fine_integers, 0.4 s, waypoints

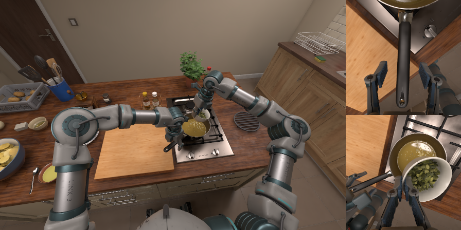R 524 -201 226, 6 20 -98, 33 -93 -17, 4. L 419 -73 132, 0 0 -100, -76 -65 0, 64. Base. Camera 79 -16 765, 64 -9 -76, -15 -99 0
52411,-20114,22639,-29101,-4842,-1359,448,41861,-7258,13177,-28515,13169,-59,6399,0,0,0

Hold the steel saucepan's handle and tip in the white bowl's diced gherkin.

52370,-17681,22039,-27667,-4548,-1765,0,41861,-7258,12377,-28526,13172,-77,6399,-3,-28,-2
